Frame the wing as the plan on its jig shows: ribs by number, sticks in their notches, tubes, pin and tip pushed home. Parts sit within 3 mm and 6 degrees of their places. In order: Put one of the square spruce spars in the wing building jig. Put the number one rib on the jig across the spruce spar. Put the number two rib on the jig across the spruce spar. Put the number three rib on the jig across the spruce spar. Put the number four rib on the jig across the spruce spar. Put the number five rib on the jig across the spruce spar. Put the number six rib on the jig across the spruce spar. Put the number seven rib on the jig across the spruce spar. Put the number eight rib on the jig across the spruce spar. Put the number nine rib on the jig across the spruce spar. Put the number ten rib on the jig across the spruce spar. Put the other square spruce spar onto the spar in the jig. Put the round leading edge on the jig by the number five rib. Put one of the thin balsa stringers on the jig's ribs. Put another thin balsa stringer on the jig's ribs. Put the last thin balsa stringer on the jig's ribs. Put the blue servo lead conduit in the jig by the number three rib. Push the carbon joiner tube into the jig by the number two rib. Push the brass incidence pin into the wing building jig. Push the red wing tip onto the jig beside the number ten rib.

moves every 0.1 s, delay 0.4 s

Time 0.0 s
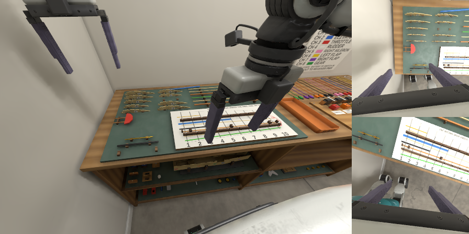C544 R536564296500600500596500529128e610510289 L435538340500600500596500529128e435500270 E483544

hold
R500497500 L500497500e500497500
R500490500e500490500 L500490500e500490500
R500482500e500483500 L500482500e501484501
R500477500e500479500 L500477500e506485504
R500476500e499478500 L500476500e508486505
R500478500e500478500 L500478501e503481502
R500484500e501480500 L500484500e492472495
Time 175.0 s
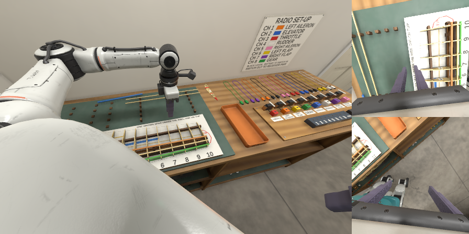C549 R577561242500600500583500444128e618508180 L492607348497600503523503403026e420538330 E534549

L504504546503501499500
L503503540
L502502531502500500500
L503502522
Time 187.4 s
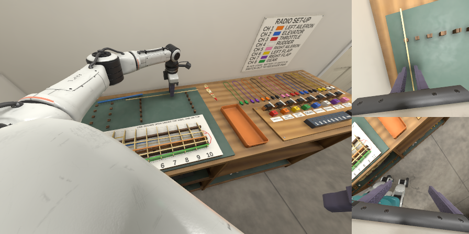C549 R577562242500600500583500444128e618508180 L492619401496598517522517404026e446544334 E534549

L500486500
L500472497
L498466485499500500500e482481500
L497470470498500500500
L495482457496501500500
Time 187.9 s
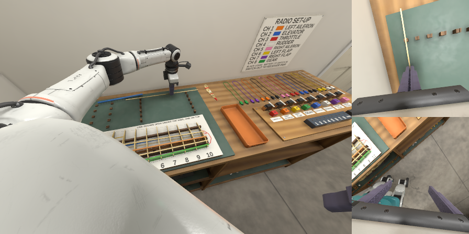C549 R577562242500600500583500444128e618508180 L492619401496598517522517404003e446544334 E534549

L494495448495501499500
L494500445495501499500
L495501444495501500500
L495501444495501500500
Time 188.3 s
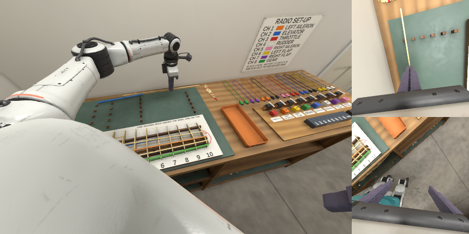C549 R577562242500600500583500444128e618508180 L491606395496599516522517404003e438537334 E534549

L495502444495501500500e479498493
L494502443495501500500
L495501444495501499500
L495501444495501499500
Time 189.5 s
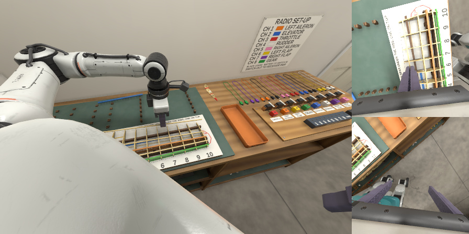C549 R577562242500600500583500444128e618508180 L484607325498600501517501401003e410538325 E534549

hold
L500500500
hold
hold
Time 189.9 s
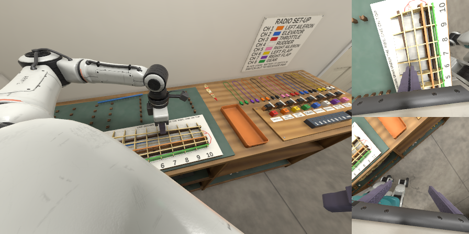C549 R577562242500600500583500444128e618508180 L484613322498600500517500401003e410541325 E534549

L500501500
L500502500
L500503500e499498500
L500503500e499498500
L500502500e499500500
L500502500
L500502500
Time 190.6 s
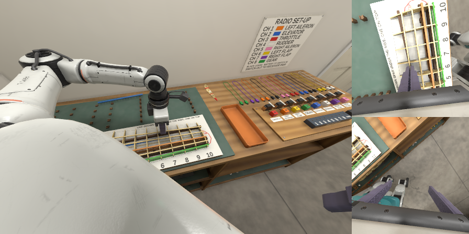C549 R577562242500600500583500444128e618508180 L484614322498600500517500401003e410541325 E534549

L500502500
hold
hold
L500500500500500500510
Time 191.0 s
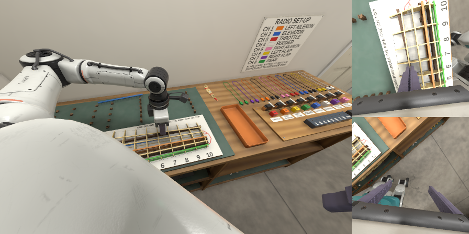C549 R577562242500600500583500444128e618508180 L484615323498600500517500401003e410541325 E534549

L500500500500500500509
hold
hold
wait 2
L500498500
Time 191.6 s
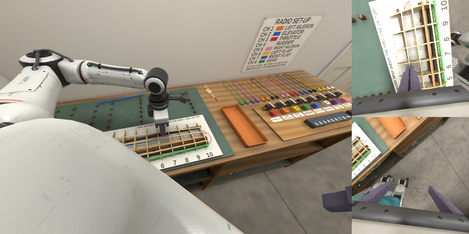C549 R577562242500600500583500444128e618508180 L484615323498600500517500401003e410541325 E534549

L500487500
L499475500500499500503
L493475504500493500500
L486481508500487500500
L482490511500484500500
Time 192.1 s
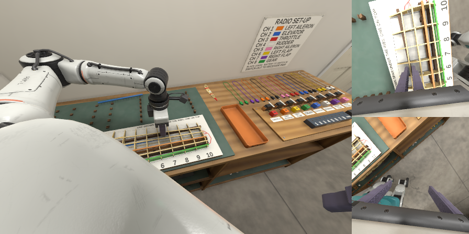C549 R577562242500600500583500444128e618508180 L484615323498600500517500401012e410541325 E534549

L480498512500483500500
L479502512500482501500
L479503512500481501500
L480503512500481500500
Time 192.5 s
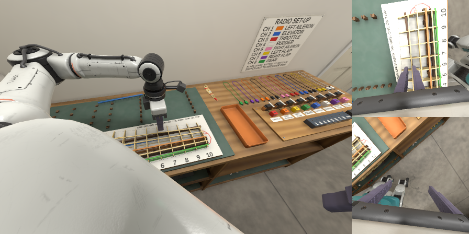C549 R577562242500600500583500444128e618508180 L481605324499600500527500404015e406538323 E534549

L480502512500482500500
L479502512500482500500
L479503511500482500500
L480503511501482500500
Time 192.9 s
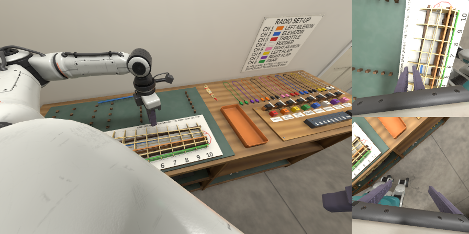C549 R577562242500600500583500444128e618508180 L472605329498600499552500415015e399537318 E534549

L480502512501482501500
L480502512500482501500
L480502512500482500500
L479502512500482500500
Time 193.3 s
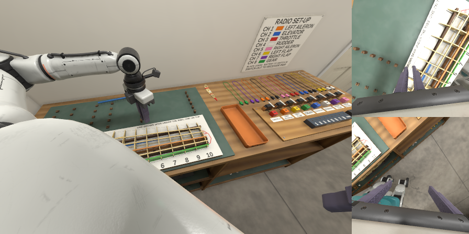C549 R577562242500600500583500444128e618508180 L463606335499600498574500433015e392537312 E534549

L479502512500482500500
L480502512500482500500
L480502512501482500500
L480502511501482500500
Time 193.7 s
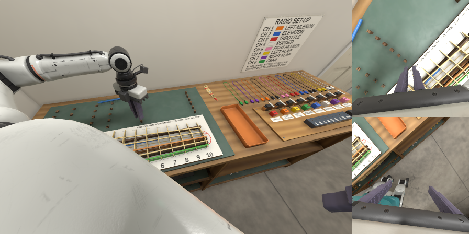C549 R577562242500600500583500444128e618508180 L454607340499600499590500456015e387537307 E534549

L479502511500481501500
L479502512500481501500
L480503512500482500500
L480503512501482500500
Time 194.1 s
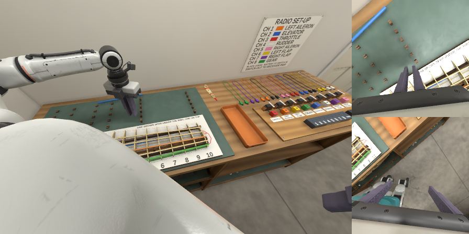C549 R577562242500600500583500444128e618508180 L445608345500600499598500483015e384536303 E534549

L479502512501482500500e496502495
L479502512500482500500e497502496
L480502512500482500500e498501498
L480502512500482500500e498500498
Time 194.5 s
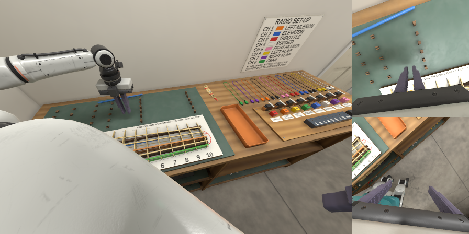C549 R577562242500600500583500444128e618508180 L435609351500600498599500512015e382535300 E534549

L479502511500482500500e498500498
L479502511501482501500e498500498
L480502512501482501500e499500500
L480502512500482500500e500500501
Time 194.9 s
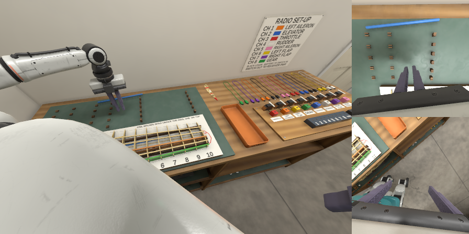C549 R577561242500600500583500444128e618508180 L426609356500600499592500539015e380535298 E534549

L480503512500482500500e500500502
L480503512501482500500e501500502
L480502512501482500500e501500501
L479502511500482501500e502501503
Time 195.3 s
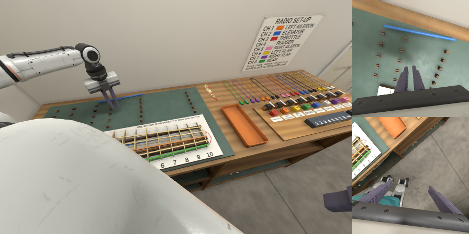C549 R577561242500600500583500444128e618508180 L417610361500600499578501563015e380535297 E534549

L479502512500482501500
L480502512500482500500
L480502512501481500500
L479502512501481501500
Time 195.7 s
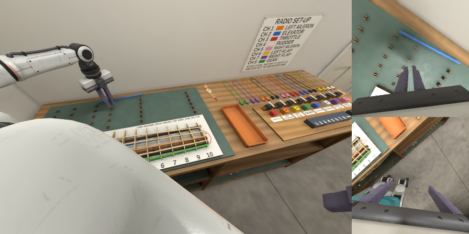C549 R577562242500600500583500444128e618508180 L408612366501600499557500582015e380536297 E534549

L479502512500482501500
L480502512500482500500
L480503512501482500500
L480502512501482500500
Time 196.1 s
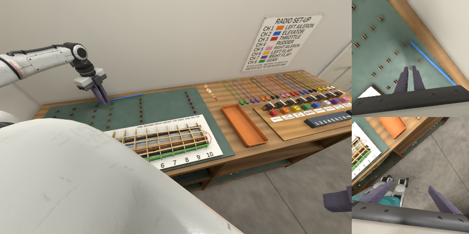C549 R577561242500600500583500444128e618508180 L399613372501600499531500595015e381536299 E534549

L480502512501482501500
L481502511500484501500
L483502510500486500500
L487501508501488500500
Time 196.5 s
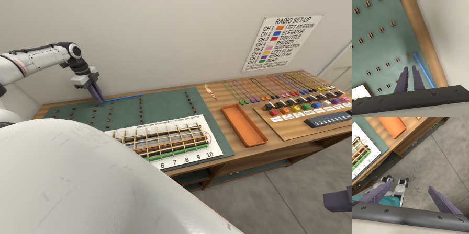C549 R577561242500600500583500444128e618508180 L390614377501600500503500600015e384536303 E534549

L490501506501491501500
L494501503500495501500
hold
L499500501
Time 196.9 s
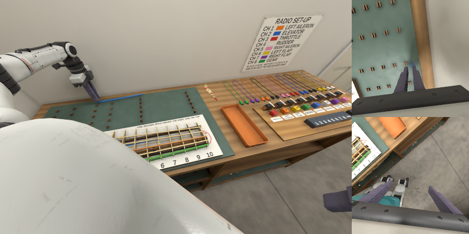C549 R577561242500600500583500444128e618508180 L381614382501600500478501598015e388538308 E534549

hold
hold
L501500500
hold
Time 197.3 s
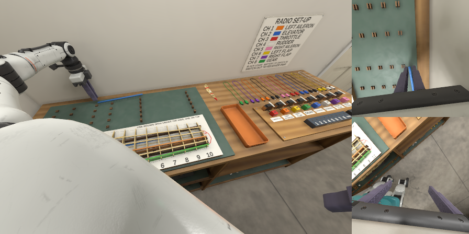C549 R577561242500600500583500444128e618508180 L379615383500600500469500595015e389538309 E534549

hold
hold
L499509499
L499517499
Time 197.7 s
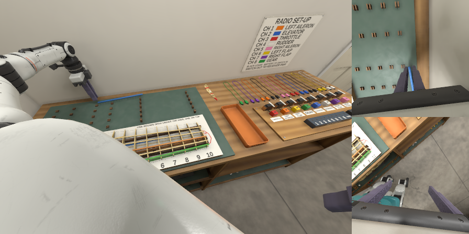C549 R577561242500600500583500444128e618508180 L379615384500600500470500595015e390538310 E534549

L499518499
L500514500
L500509500
L500504500
hold
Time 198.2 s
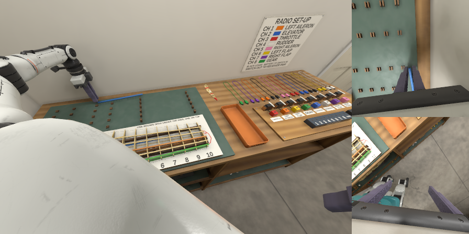C549 R577561242500600500583500444128e618508180 L378618383500600500470500595015e390539310 E534549

L500500500500500500492
hold
hold
hold
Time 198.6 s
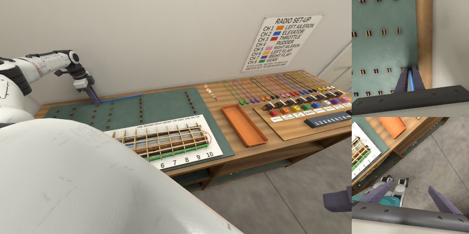C549 R577561242500600500583500444128e618508180 L378623383500600500470500595015e390540311 E534549

hold
hold
L500500500500500500496
hold
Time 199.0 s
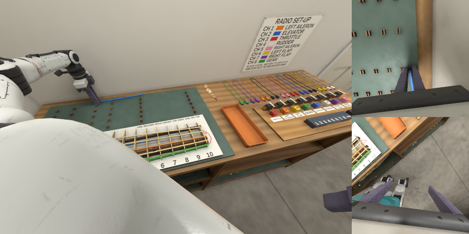C549 R577561242500600500583500444128e618508180 L378623383500600500470500595009e390540311 E534549

hold
L500488500
L500474499
L504462497500502500500
L510459494500505500500
L519472489500510500500
L529489484499515500500
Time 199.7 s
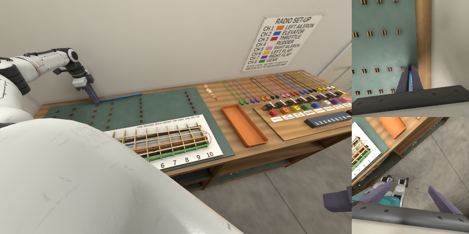C549 R577561242500600500583500444128e618508180 L378619383500600500470500595009e390539310 E534549

L533498481499517499500
L533500481499517499500
L533500481500518499500
Re500500501 L534501481500518499500e494502491
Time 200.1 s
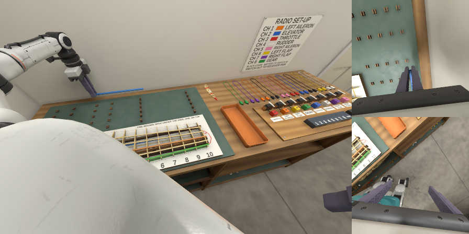C549 R577562242500600500583500444128e618508180 L385605380499600501481499598009e385536305 E534549

L533501481499517499500
L533500482499517500500
L529500483499516500500
L526500485499513499500
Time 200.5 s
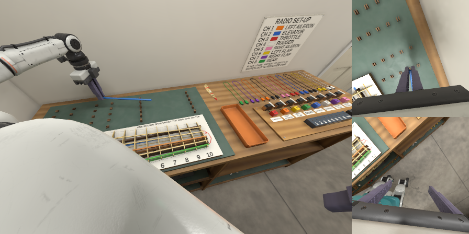C549 R577562242500600500583500444128e618508180 L399605371500600501508499600009e381535298 E534549

L520500489500510499500
L515500492500508500500
L508500495
L503500498499502500500
